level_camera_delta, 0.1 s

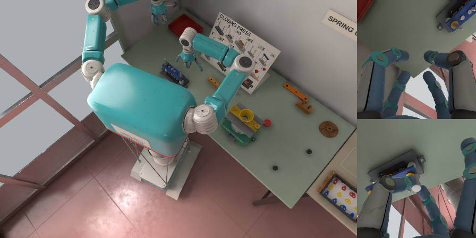R -5 1064 783, 0 100 0, -46 0 -89, 7, tips 0 -10 123, 76 0 121, 0 10 123, -76 0 121. L -158 954 1001, 0 100 0, 69 0 -72, 32, tips 0 23 123, 23 0 123, 0 -22 123, -23 0 123. Base. Camera 1258, -5 92 39, 100 6 0

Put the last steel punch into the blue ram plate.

R454503514501489500493t500514492i500500500m500481488r500500500 L500500500500500500499t500500501i500500500m500500500r500500500 B500500500
